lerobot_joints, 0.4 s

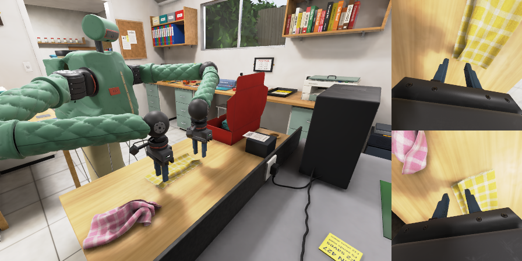R joints 81 68 -88 118 -97 86 -15, 663 -377 51, 0 0 -100, -90 43 0, 38. L joints 94 11 -103 92 92 -77 -27, 736 -171 50, 1 0 -100, -95 30 -1, 38. Torso joints 576. Base. Camera 1003 -838 468, -36 85 -39, 92 38 -2
{"right_j1.pos": 80.6, "right_j2.pos": 67.8, "right_j3.pos": -87.9, "right_j4.pos": 117.6, "right_j5.pos": -96.7, "right_j6.pos": 85.9, "right_j7.pos": -14.5, "right_grip.pos": 35, "left_j1.pos": 93.8, "left_j2.pos": 10.8, "left_j3.pos": -103.2, "left_j4.pos": 92.1, "left_j5.pos": 92.3, "left_j6.pos": -77.1, "left_j7.pos": -26.8, "left_grip.pos": 35, "t1.pos": 575.6, "forward.pos": 0.0, "left.pos": 0.0, "turn_left.pos": 0.0}

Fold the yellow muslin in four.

{"right_j1.pos": 80.5, "right_j2.pos": 66.0, "right_j3.pos": -86.8, "right_j4.pos": 116.5, "right_j5.pos": -95.0, "right_j6.pos": 87.6, "right_j7.pos": 2.4, "right_grip.pos": 35, "left_j1.pos": 95.1, "left_j2.pos": 13.5, "left_j3.pos": -103.8, "left_j4.pos": 97.3, "left_j5.pos": 91.5, "left_j6.pos": -76.1, "left_j7.pos": -9.2, "left_grip.pos": 35, "t1.pos": 575.5, "forward.pos": 0.0, "left.pos": 0.0, "turn_left.pos": 0.0}
